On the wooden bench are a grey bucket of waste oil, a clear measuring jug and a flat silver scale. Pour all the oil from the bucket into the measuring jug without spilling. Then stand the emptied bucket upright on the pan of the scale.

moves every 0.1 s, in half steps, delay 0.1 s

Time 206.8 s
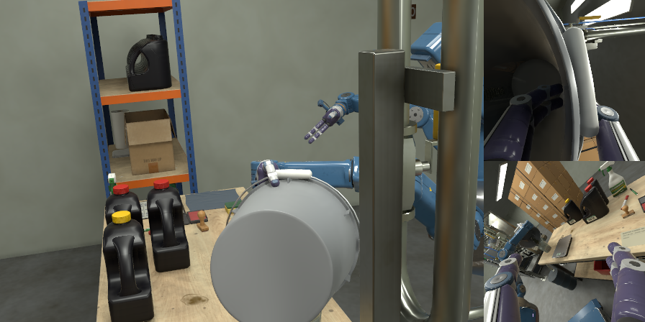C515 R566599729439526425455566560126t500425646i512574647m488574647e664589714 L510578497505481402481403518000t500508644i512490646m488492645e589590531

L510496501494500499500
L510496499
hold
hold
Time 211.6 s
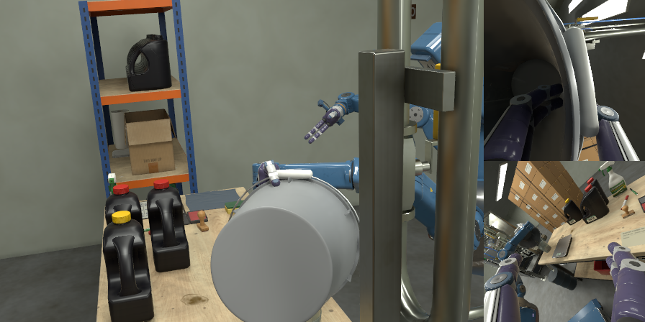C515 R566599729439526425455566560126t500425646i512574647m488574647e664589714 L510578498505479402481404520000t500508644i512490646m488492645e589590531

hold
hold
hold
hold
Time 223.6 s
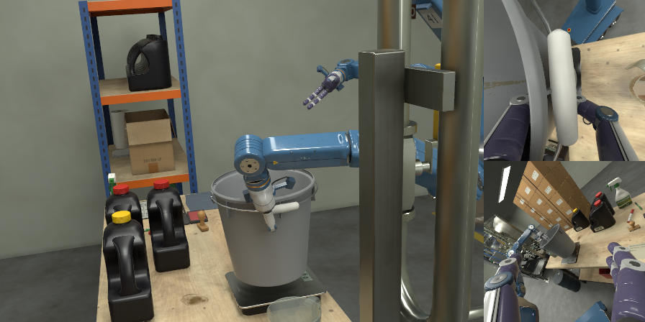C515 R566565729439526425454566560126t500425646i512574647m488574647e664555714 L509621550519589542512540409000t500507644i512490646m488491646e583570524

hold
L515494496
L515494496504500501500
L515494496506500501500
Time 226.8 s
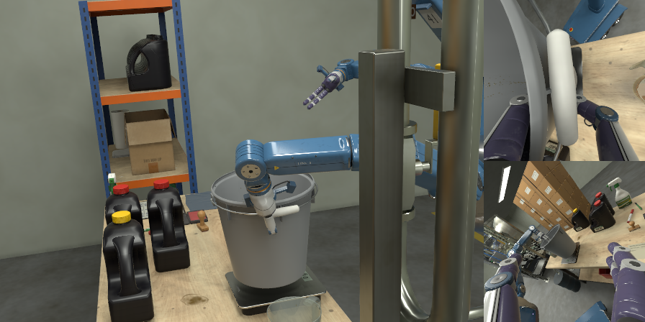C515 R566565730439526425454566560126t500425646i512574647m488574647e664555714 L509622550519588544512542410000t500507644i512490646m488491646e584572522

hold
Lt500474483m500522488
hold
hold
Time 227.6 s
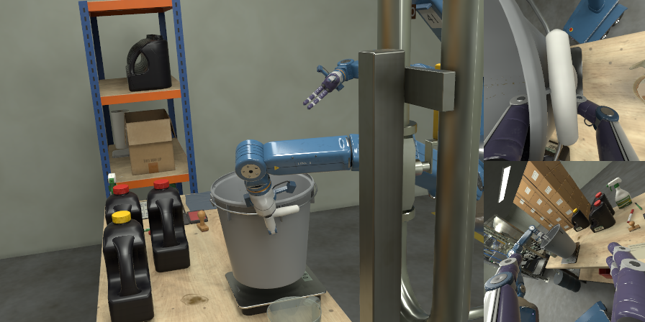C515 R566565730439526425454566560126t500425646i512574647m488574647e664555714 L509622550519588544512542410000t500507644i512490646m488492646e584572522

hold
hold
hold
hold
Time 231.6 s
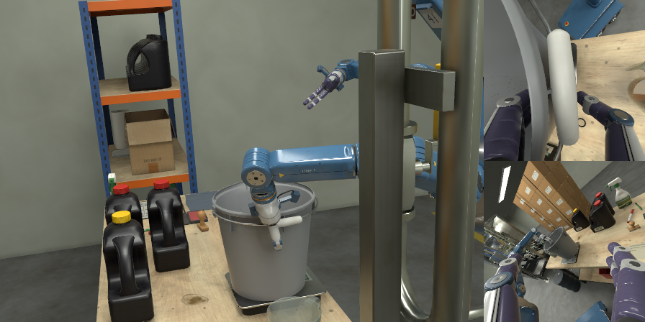C515 R567565730439526425454566560126t500425646i512574647m488574647e664555714 L510630550515591538516536408032t500525645i512476646m488476647e587575517

hold
hold
L511490492t500510500i500490500m500490500
L510478487t500517500i500483500m500483500
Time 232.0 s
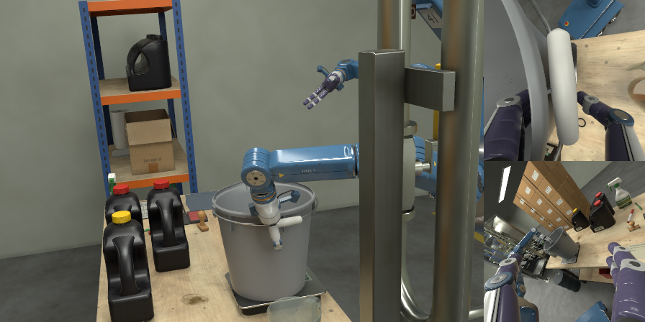C515 R566565730439526425454566560126t500425646i512574647m488574647e664555714 L510630550515591538516536408033t500526645i512475646m488475647e586575517

L508464485
L507452483t500508500
L501438482i500497500
L499430482m500499500
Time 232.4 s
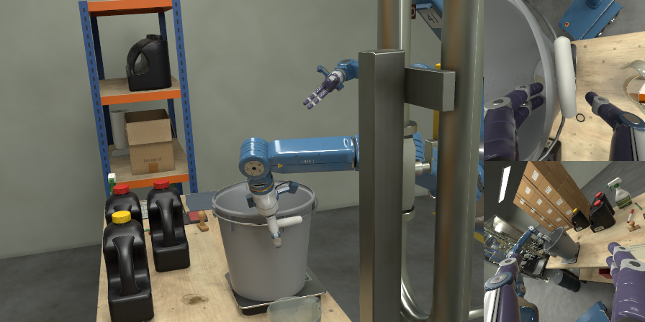C515 R566565729439526425454566560126t500425646i512574647m488574647e664555714 L509622547515591538516536408064t500541645i512460646m488460647e586572519

L502420484
L510416487
L525420494
L540428502
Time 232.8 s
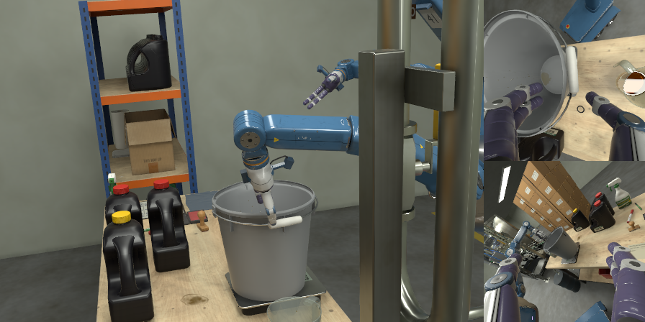C515 R566565730439526425454566560126t500425646i512574647m488574647e664555714 L507605545515591538516536408065t500542645i512459647m488459647e582567529

L546438503
L542450502
L534464503
L524478501
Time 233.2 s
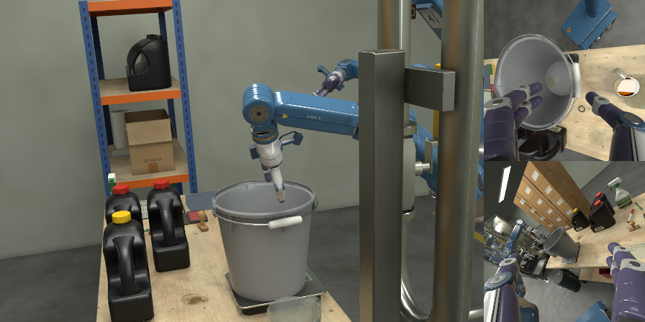C515 R567565729439526425454566560126t500425646i512574647m488574647e664555714 L513592546515591538516536408065t500542645i512459647m488459647e586562529

L518488501
hold
hold
hold
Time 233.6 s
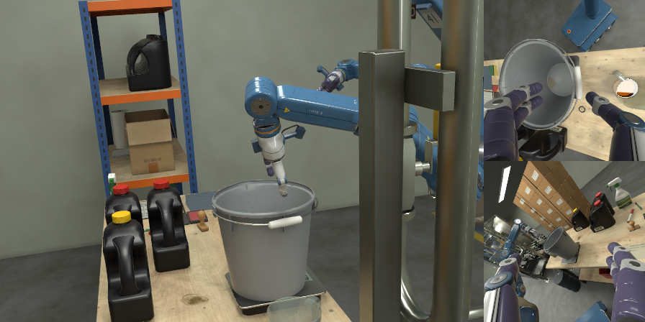C515 R566565730439526425454566560126t500425646i512574647m488574647e664555714 L514590546515591538516536408065t500542645i512459647m488459647e587560530

hold
hold
hold
hold
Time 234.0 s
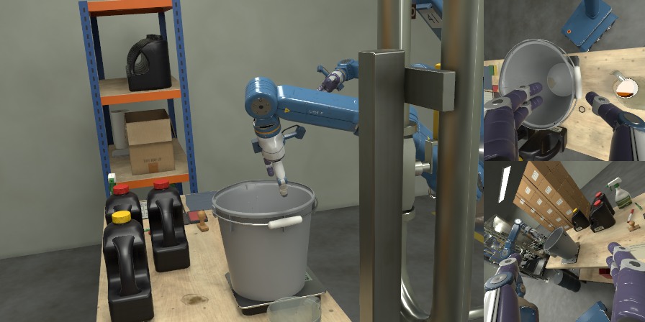C515 R566565730439526425454566560126t500425646i512574647m488574647e664555714 L515590546515591538516536408065t500542645i512459647m488459647e587560530

hold
hold
hold
hold
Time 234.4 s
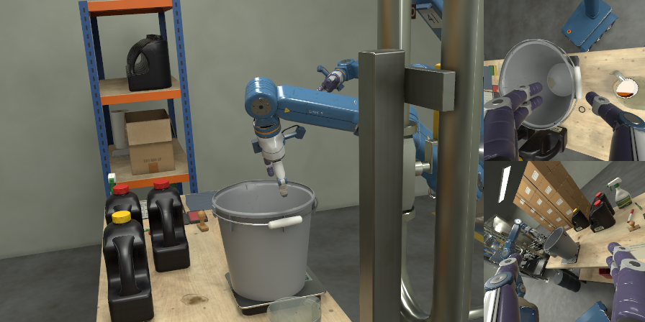C515 R567565730439526425454566560126t500425646i512574647m488574647e664555714 L515590546515591538516536408065t500542645i512459647m488459647e587560530

hold
hold
hold
hold
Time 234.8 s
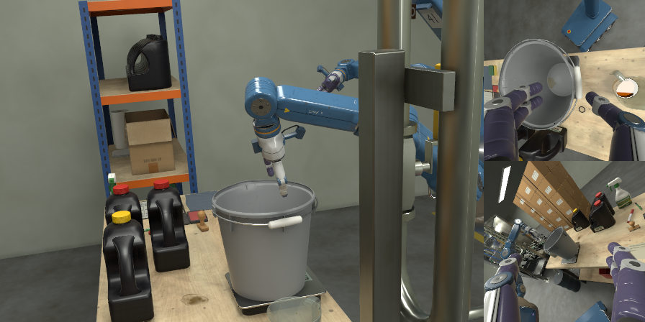C515 R566565730439526425454566560126t500425646i512574647m488574647e664555714 L515590546515591538516536408065t500542645i512459647m488459647e587560530

done
